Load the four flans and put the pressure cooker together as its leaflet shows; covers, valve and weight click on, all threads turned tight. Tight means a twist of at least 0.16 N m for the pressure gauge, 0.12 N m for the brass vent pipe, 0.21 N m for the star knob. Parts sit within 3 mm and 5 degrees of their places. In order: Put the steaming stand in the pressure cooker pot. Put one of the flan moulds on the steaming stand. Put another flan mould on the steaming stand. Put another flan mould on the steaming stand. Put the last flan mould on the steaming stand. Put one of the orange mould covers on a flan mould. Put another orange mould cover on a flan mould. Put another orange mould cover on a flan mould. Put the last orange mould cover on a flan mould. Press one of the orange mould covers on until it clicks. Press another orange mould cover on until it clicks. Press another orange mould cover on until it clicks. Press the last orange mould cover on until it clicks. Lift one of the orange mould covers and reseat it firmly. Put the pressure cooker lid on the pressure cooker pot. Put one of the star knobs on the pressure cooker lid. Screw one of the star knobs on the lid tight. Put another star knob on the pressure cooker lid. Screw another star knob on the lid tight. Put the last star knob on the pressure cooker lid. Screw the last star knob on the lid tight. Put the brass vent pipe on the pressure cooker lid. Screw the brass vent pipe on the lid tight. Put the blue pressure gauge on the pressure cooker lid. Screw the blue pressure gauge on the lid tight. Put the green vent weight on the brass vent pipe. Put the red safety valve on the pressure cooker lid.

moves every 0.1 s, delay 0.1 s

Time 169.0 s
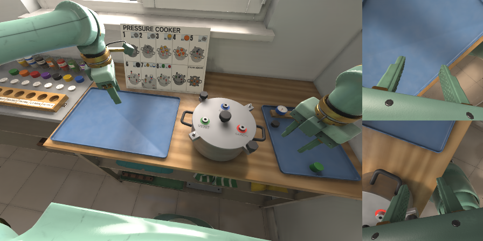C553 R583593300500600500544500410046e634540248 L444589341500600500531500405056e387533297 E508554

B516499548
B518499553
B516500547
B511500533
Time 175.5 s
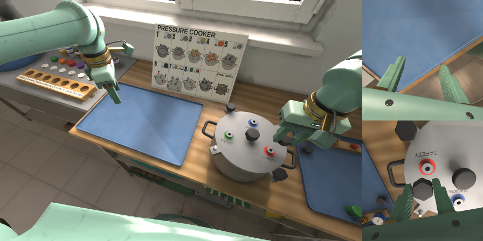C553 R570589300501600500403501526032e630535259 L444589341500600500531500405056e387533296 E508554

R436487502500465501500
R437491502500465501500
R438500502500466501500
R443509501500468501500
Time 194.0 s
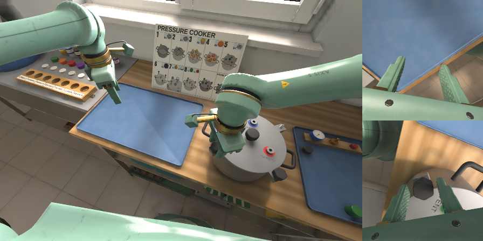C553 R528601299500600500469500595045e597527292 L444589341500600500531500405056e387533296 E508554

R500499499501447501500
R500499499500466501500
hold
hold
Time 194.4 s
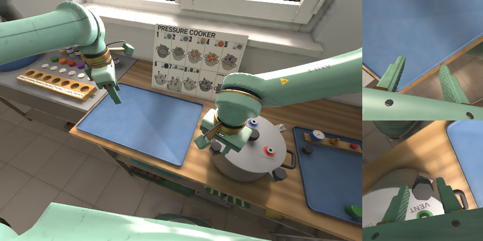C553 R527601299500600500419500559045e596523292 L444589341500600500531500405056e387533297 E508554

hold
R500499499500507500460
R500499500500516500460
R500500500500532499468
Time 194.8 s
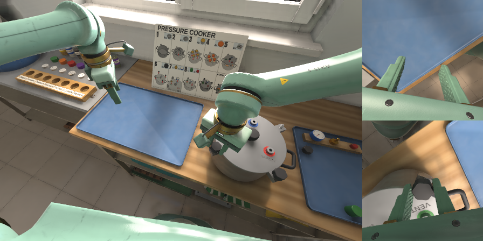C553 R527601299500600500424500565032e596523292 L444589341500600500531500405056e387533296 E508554

R500500500500548499500
R501500500499555500500
R501500499499557500500
R501500499499557499500
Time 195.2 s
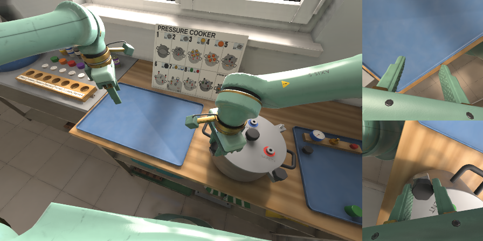C553 R527601299499600501484499599032e597527292 L444589341500600500531500405056e387533297 E508554

R501500499498557499500
R501500499498557500500
R501500499498557500500
R501500499498558500500e503521498
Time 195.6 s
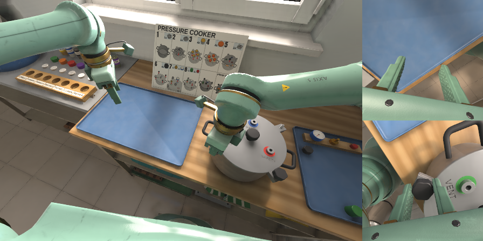C553 R528601300500600501564499577032e598533292 L444589341500600500531500405056e387533296 E508554

R501500498498557501500
R500500498499557501500
R500500498499558501500
R500500498499557501500
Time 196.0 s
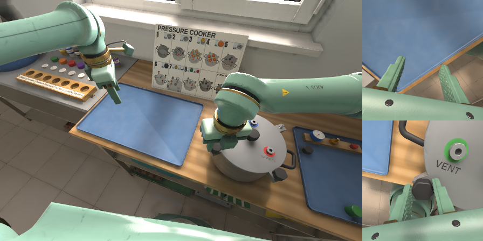C553 R528601299500600501600500501032e599541291 L444589341500600500531500405056e387533296 E508554

R500500499498556501500
R500500499498556501500
R500500499499557500500
R500500499499557500500
